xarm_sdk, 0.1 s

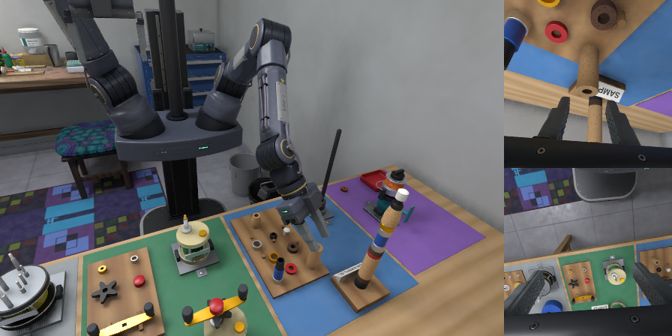R 364 -150 441, 0 0 -100, 0 100 0, 110. L 707 224 103, 55 33 -77, -51 86 0, 44. Base. Camera 1049 -100 583, -77 32 -56, 35 93 6
right.set_servo_cartesian([364.1, -150.4, 441.4, -179.9, -0.1, -180.0])
right.set_gripper_position(850)
left.set_servo_cartesian([707.4, 224.2, 103.1, 179.8, 40.1, -149.5])
left.set_gripper_position(341)
base.move(0.0, 0.0, 0.0)

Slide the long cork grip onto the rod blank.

right.set_servo_cartesian([364.2, -150.4, 441.4, -179.9, -0.1, -180.0])
left.set_servo_cartesian([709.8, 223.8, 103.1, 179.9, 40.2, -149.5])
base.move(-0.1, 0.0, 0.0)
